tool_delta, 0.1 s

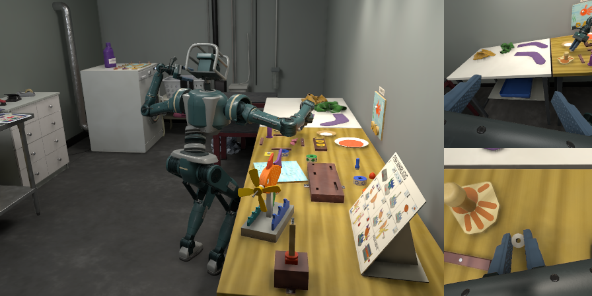R 462 671 2343, -12 81 58, 98 3 17, 19. L -218 368 2667, 95 27 13, 0 44 -90, 110. Base. Camera 709, -1 32 95, 100 3 0

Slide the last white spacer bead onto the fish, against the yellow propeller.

R522497472503505508481 L500500500 B500500500
